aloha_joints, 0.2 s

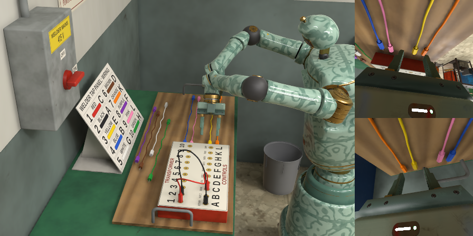R joints 123 14 -117 84 140 -129 19, 572 -191 59, 0 -60 -80, 100 1 -1, 52. L joints 124 17 -117 85 138 -123 16, 571 186 58, -1 53 -85, -100 -1 0, 52. Torso joints 182. Base. Camera 509 1782 993, 11 -87 -48, -99 -13 1
[2.166, 0.289, -2.040, 1.491, 2.412, -2.150, 0.278, 0.47, 2.148, 0.252, -2.048, 1.467, 2.436, -2.259, 0.334, 0.47, 0.182, 0.000, 0.000, 0.000]

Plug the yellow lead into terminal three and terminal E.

[2.165, 0.283, -2.051, 1.490, 2.411, -2.156, 0.284, 0.47, 2.144, 0.243, -2.058, 1.461, 2.433, -2.266, 0.336, 0.47, 0.182, 0.000, 0.000, 0.000]
